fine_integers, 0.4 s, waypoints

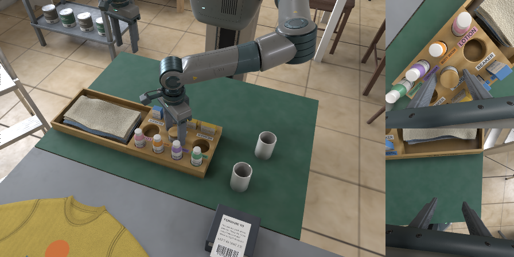R 428 -262 928, 0 0 -100, -18 -98 0, 66. L 673 48 817, 0 0 -100, -57 -82 0, 70. Camera 1239 329 1579, -61 -24 -76, -38 92 2
42841,-26214,92775,31272,-2787,13,6638,67286,4772,81687,29967,-9414,-77,6959

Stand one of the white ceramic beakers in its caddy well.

42845,-26216,92771,31261,-2783,16,6638,67171,5102,88103,29959,-9415,-59,6959
